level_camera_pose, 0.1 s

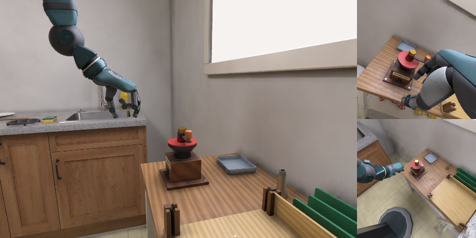R -158 100 605, -2 96 27, 100 0 8, 25, tips 15 19 125, 15 75 126, 6 43 74. Base. Camera 1189, 0 19 98, 100 1 0
R460525401498596527600500508025t500500500i500500500m500500500 B500500500

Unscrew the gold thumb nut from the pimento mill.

R460525401498596527600500508026t499499500m501500500 B505500500
